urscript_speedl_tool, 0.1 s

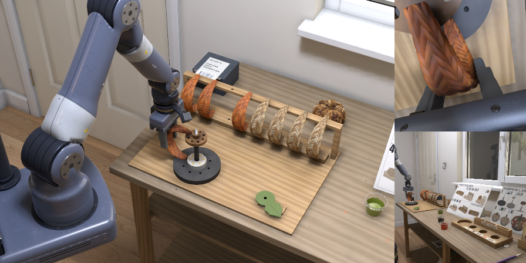R -108 1295 1369, 0 100 0, -51 0 -86, 40. Base. Camera 2115, -1 68 73, 100 2 0

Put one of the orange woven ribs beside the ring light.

speedl(in_tool([-0.004, -0.001, -0.001, 0.02, -0.04, 0.00]), a=5)
rq_move(185)
set_base([0.000, 0.000, 0.00])
